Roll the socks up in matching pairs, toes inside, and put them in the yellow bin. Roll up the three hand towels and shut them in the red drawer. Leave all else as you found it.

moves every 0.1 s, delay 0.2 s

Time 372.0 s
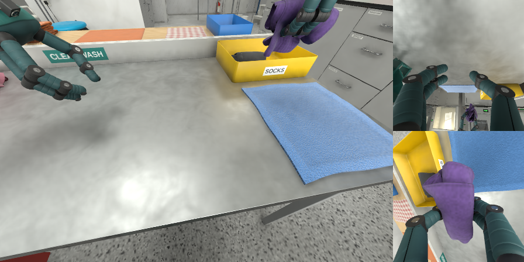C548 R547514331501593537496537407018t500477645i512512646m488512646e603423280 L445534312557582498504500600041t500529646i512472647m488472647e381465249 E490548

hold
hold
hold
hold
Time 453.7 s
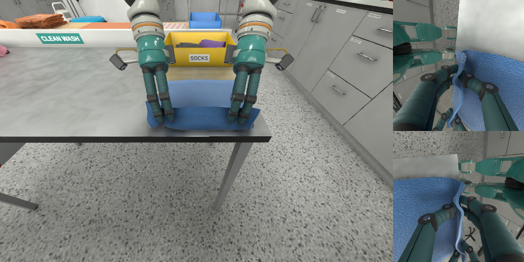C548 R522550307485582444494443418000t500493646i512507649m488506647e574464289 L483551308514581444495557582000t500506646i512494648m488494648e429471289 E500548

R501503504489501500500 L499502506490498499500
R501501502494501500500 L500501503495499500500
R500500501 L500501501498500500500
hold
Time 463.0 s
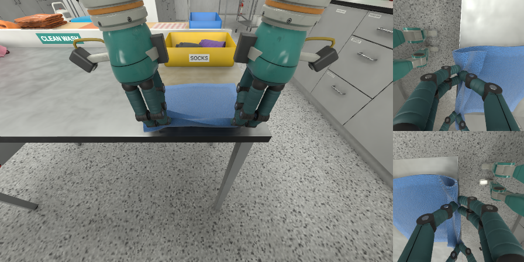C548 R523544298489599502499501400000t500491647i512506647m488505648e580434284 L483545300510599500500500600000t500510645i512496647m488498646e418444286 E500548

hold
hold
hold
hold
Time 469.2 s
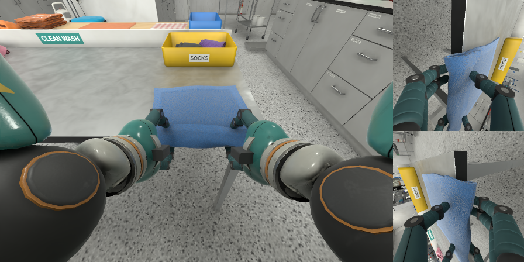C548 R523559297490563577500577436032t500475646i512525647m488523647e571472289 L483559299511564576500424565035t500529646i512477647m488477647e431474289 E500548

R500493500t500506500i500495500m500494500 L500493499t500494500i500506500m500506500
R500494500t500506500i500495500m500494500 L500494499t500494500i500506500m500506500
R500496498t500506500i500495500m500494500 L500496498t500494500i500506500m500506500
R500499496t500506500i500495500m500494500 L501498497t500494500i500506500m500506500
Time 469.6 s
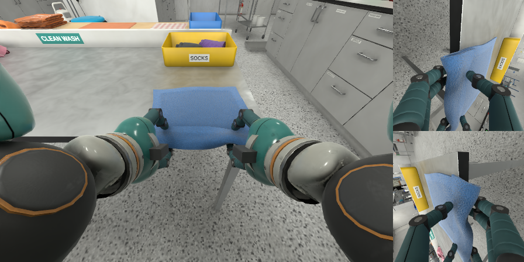C548 R523556296489563577500577436019t500482646i512519647m488517647e571471289 L483557298510564576500424565022t500522646i512484647m488483647e430473289 E500548

R500500496t500506500i500495500m500494500 L501500497t500494500i500506500m500506500
R500501496t500506500i500495500m500494500 L500500497t500494499i500506499m500506499
Rt500506499i500495500m500493499 L500500497t500494499i500506499m500506499
R500500498t500507499i500495500m500493499 L500500497t500494499i500506499m500506499
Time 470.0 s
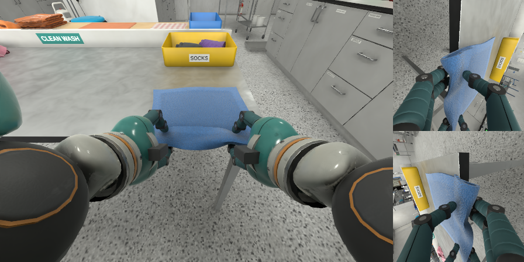C548 R523555295490563577500577436006t500489646i512514647m488510647e571471289 L483556297511564576500424565008t500515646i512490647m488490647e431473289 E500548

Rt500503499i500494500m500492499 Lt500494500i500506500
Ri500493499m500496498 Lt500498499i500506499m500506499
Ri500493499 Li500506499m500507499
Ri500492499m500497498 Lt500492497i500506497m500505498
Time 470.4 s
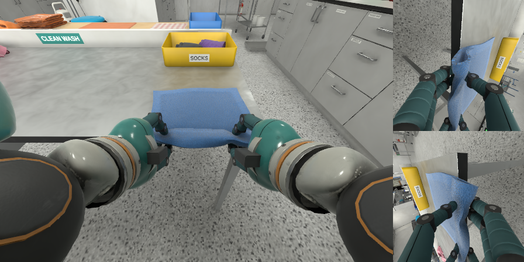C548 R523555294490563577500577436003t500489647i512511648m488508649e571471289 L483556296511564576500424565003t500514647i512494648m488493647e431473289 E500548

Lt500486495i500508496m500507496
Rt500506497i500496498m500496498 Lt500483493i500510495m500509495
Rt500511496i500494497m500492497
Rt500515493i500491495m500489495
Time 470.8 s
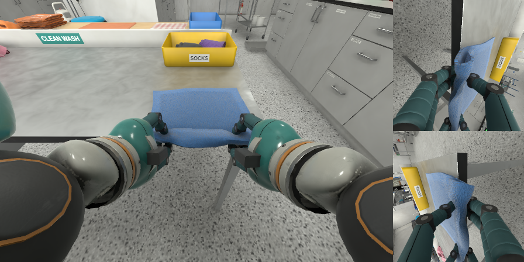C548 R523555294490563577500577436002t500488647i512507648m488508648e571471289 L483556296511564576500424565002t500514647i512496647m488495647e431473289 E500548

R500500499t500516493i500489495m500488495
hold
R500500500
hold
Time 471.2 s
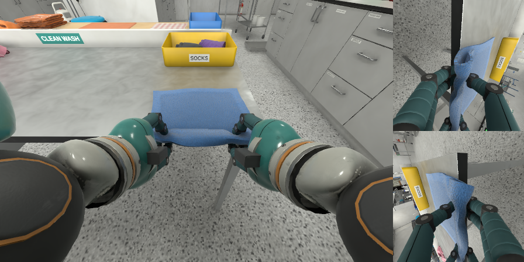C548 R523555294490563577500577436001t500489647i512507648m488507647e571471289 L483556296511564576500424565001t500513647i512496647m488495647e431473289 E500548

hold
hold
R500498501496500500500 L500498500496500500500
R500496501492500500500e505481501 L500496501492500500500
R500494502488500500500 L500494502488500500500
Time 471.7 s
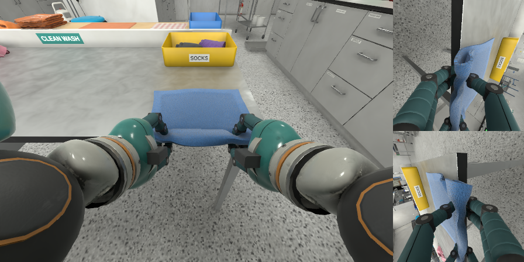C548 R523555294490564576500576435000t500489647i512506647m488507647e571471289 L483556295511565575500424565001t500513647i512496647m488495647e431473289 E500548

R500493503485500500500 L500494502485500500500
R500493503483500500500 L500494502483500500500
R500495503482500500500 L500494503482500500500e488468498
R500495505482500500500 L500494505483500500500e491469497
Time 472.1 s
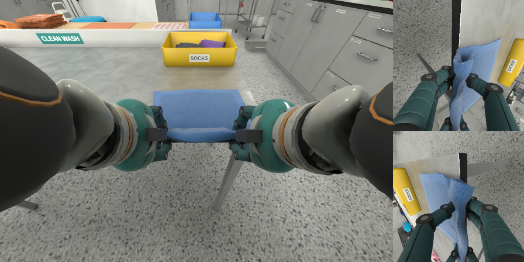C548 R523553294490577563500563422000t500490647i512507648m488507647e575461289 L483554296510578562500438578000t500513646i512496647m488495647e426465289 E500548

R501496506483500500500 L500495505483500500500e492472496
R500496507483499500500 L500496506482500500500e495474496
R500497506482499500500 L500497507483500500500e498477497
R501497507482500500500 L500497507483500500500
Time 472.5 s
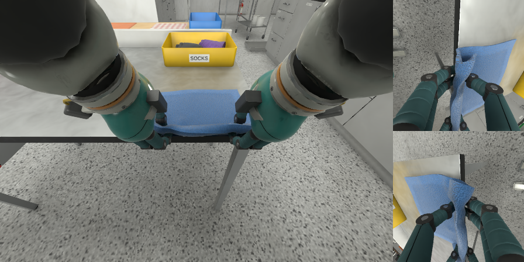C548 R523551295490591541499541409000t500490646i512507648m488507648e580448287 L483552297510591540500460592000t500512646i512496648m488495647e422452288 E500548

R501498507482500500500 L500497507483500500500
R500499506482501500500e491486498 L500498507483499499500
R500498506483501500500e501500500 L500498507482499499500
R501499506483501500500e509512501 L500498508482499500500
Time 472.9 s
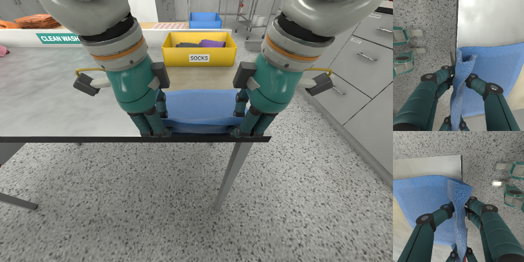C548 R523550298489598516499516401000t500491646i512507648m488508648e578437285 L483551300510598515500484599000t500512646i512495648m488494647e422443287 E500548

R501500505482501500500e511520503 L500500507482499500500
R500499506482501500500e508523503 L501499506483499499500
R500500505481501500500e505526504 L500500506483499499500
R500499506482501501500e501525504 L500499507483499500500
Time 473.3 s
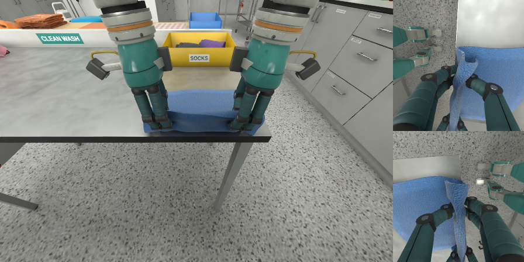C548 R523549301489599495497494400000t500491646i512507648m488508648e580440285 L483550303510599493498507600000t500511646i512495648m488494647e422446287 E500548

R500501505482501501500 L500501507483499500500
R500501506483502501500 L500501507483499499500
R500501507483502501500 L500502508483499499500
R500503507483502501500 L500503508483498499500e521525503
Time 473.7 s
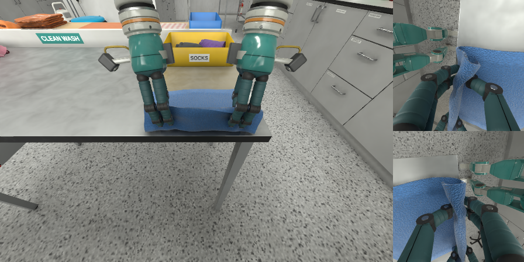C548 R522549303488593465496465407000t500492646i512507648m488508648e580452287 L483550305511593465496536593000t500511645i512495648m488494647e423456289 E500548

R500503507483502501500 L500503508483498499500
R501503508483502501500 L499503509484498499500
R501503507484501501500 L499504509484498499500
R501503506487501501500 L499503508487499499500
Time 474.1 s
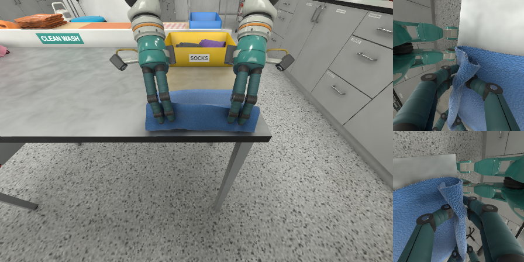C548 R522550306485581443494442419000t500492645i512508648m488508648e574464289 L484550308514580442495559581000t500510645i512495648m488494648e431468290 E500548

R501502504491501500500 L500502504491499500500
R500501501495501500500 L500501502495499500500
hold
hold
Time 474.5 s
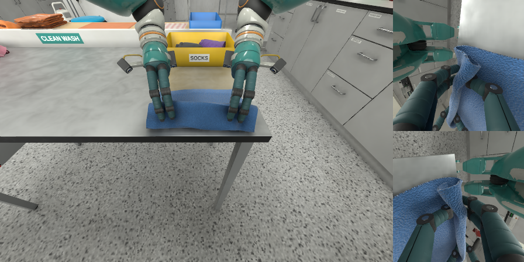C548 R523550308483570430494429430000t500492645i512508648m488508648e563477289 L484551310516569429494572569000t500510645i512494648m488494648e446481288 E500548

hold
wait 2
R501499503506500499500m500488495 L499499502506501501500m500510495
R502498505512499499500t500505497i500495496m500495496 L499498504512501501500t500495497i500504496m500504497
R501496505514498499500t500492499i500508498m500508498 L499496504514501501500t500507500i500491499m500491499
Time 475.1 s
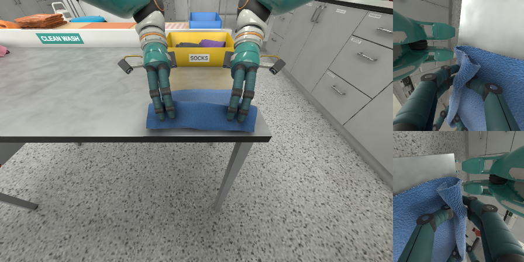C548 R522551308483569430494428431000t500492645i512508648m488508648e562478288 L484551310517569429494572569000t500510645i512494648m488494648e448482288 E500548

R500499504514498499500t500483500i500516498m500516498 L499498503514501501500t500515500i500482498m500483499e477473503
R500499505514499499500t500481500i500517499m500517499 L499498504514501501500t500516501i500481499m500482499
R500498505514499499500t500486501 L501498504514501501500i500486500
R500499504514499499500t500494500i500506500m500506500 L501500503514501501500t500505500i500494500m500494500
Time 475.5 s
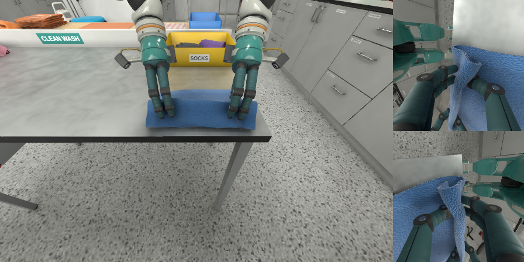C548 R523550310486582444494443418010t500486645i512513646m488514646e570469289 L483551312514581443494558581011t500516645i512488647m488487647e436471290 E500548

R500499504514499499500t500499500m500501500 L500499504514502500500t500501500
R500500505514499499500 L500499505514502500500
R500501505514498500500 L500501504514501501500e492481499
R500501505514498500500 L500501504514501501500e494481499
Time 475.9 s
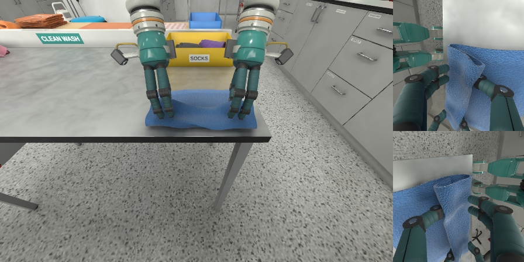C548 R523550312488592462495462408035t500473645i512525646m488526646e576460289 L483551314512592462496539592035t500527645i512475646m488475646e429463290 E500548

R500500505514499499500 L500501504513501500500e495483499
R500500503513499499500 L500500503513501500500
R499499502512498500500t500503500i500498500m500498500 L500498502512502500500
R499498502508498500500t500507498i500495499m500495499 L500498502508502500500
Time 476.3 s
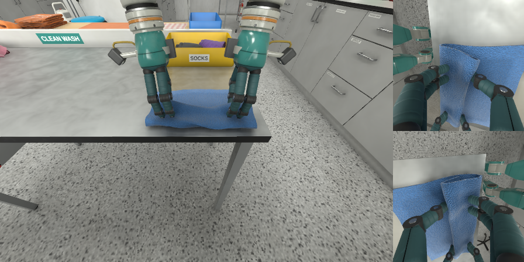C548 R523550315489598482497482402035t500473645i512525646m488525646e580453288 L483551317511598481498519598034t500526645i512475646m488475646e426455289 E500548

R500499502t500511497i500492498m500492498 L500499502
R500498502501500500500t500508498m500494499 L501498502501500500500
R500494501502500500500t500503500i500497500m500497500e499491499 L501494501502500500500
R500490499504500500500t500499501 L500491499504500500500
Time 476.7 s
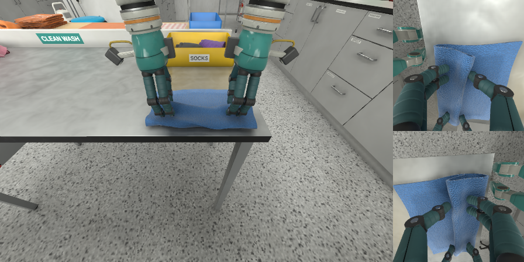C548 R523550316489599494499494400025t500479644i512522646m488521645e581450287 L483551318510599493500507600034t500526645i512475646m488475646e425450289 E500548

R500489497505500500500 L500489497505500500500
R500490497505500500500t500492502i500506501m500506501 L500489496505500500500
R500491496506500500500t500492502m500507501 L499491495505500500500
R500492493506500500500i500506501 L499492493506500501500
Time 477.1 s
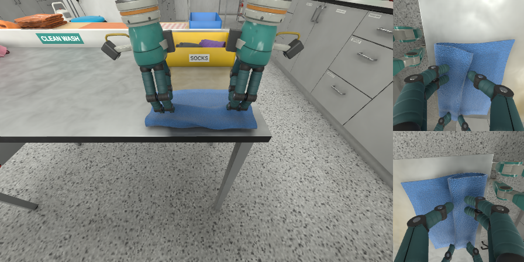C548 R523547316489599498499498400019t500482644i512519645m488518645e581445286 L483548318511599497500503600034t500526645i512475646m488475646e424446288 E500548

R500492490506500500500 L500493490506500501500
R500494491505500500500 L500494490505500500500e502485496
R500496493503500500500 L500496492503500499500e502488497
R500499496 L500499496e501494499
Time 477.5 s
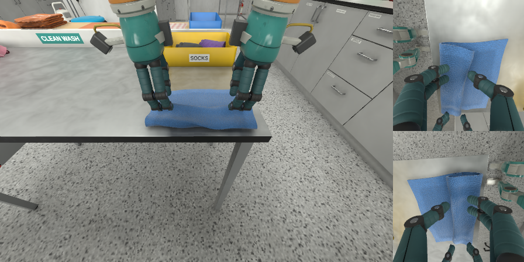C548 R523543313489599508499508400033t500475646i512524646m488525646e582438284 L483543315510599507500493600034t500526645i512475646m488475646e424439286 E500548

Re497497500
L500500500
R499498500501499500500
R500501499
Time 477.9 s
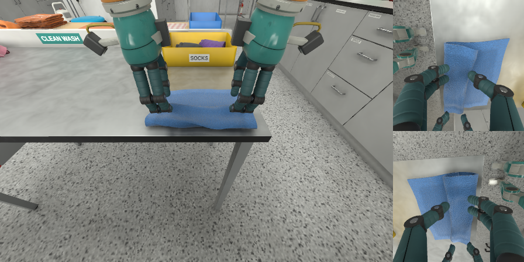C548 R523542311489599510499510401033t500474646i512525646m488525646e582436284 L483543313511599510500490600034t500526645i512475646m488475646e424436286 E500548

R500500500500500500500 L500500500
hold
hold
R500500501
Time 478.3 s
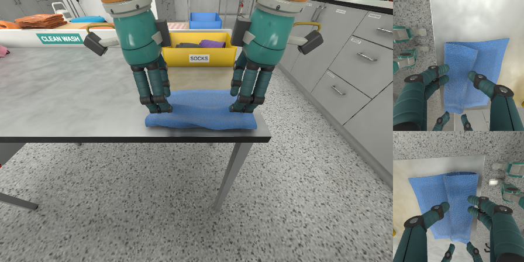C548 R523542311489599511500511401033t500474646i512525646m488525646e581436284 L483543313511599509500490600034t500526645i512475646m488475646e424436286 E500548

hold
hold
hold
R500501504498500500500 L500500505498500501500
R500502508495500500500 L500501511496500501500
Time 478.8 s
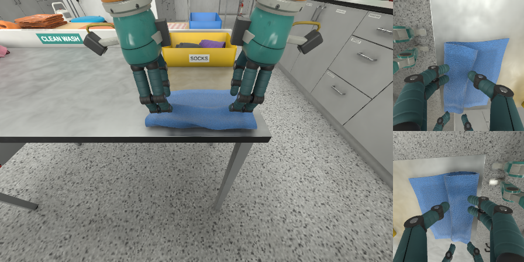C548 R523542311489599511499511401033t500474646i512525646m488525646e581436284 L483543313511599510500490600034t500526645i512475646m488475646e424436286 E500548

R500504512491500500500 L500503515493500500500
R500504514489500500500 L500504518491500499500
R500506512489500500500 L500505516490500500500
R500507508490500500500 L501507512490500500500
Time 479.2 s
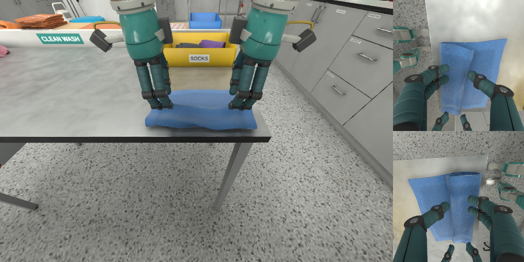C548 R523543314489599504499504400033t500474646i512525646m488525646e581440285 L483543317510599503500497600034t500526645i512475646m488475646e424440287 E500548

R500509504492500500500 L501508507492500500500
R500510501495500500500 L500510503494500500500
R500512500497500500500 L500512501496500500500
R500513500498500500500 L500514500498500500500
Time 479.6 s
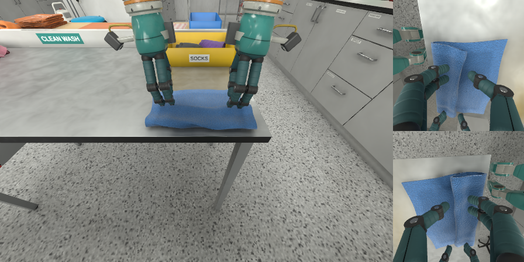C548 R523546318489599489500489401033t500474646i512525646m488525646e580449287 L483546321510599489500511599034t500526645i512475646m488475646e426450289 E500548

R500512499 L500513499499500500500e504508502
R500508500499500500500e497503501 L500510500499500500500e503505501
R500505500 Le502503501
L500502500
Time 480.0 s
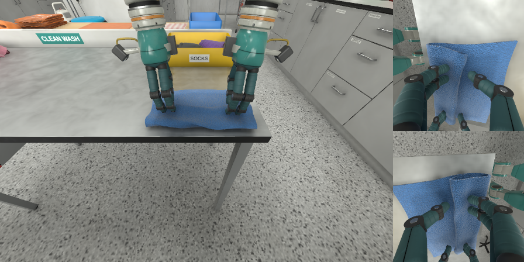C548 R523551318489598485500485401033t500474646i512525646m488525646e579454288 L483552321510598484500516599034t500526645i512475646m488475646e428455290 E500548

R500500500
hold
Rt500505500i500496500m500497500 Lt500496500i500504500m500504500
R500500500499501500500i500495500m500496500 L500500500499500499500t500495500
R500500500498501500500t500505500 L500500500497499499500i500504500m500505500
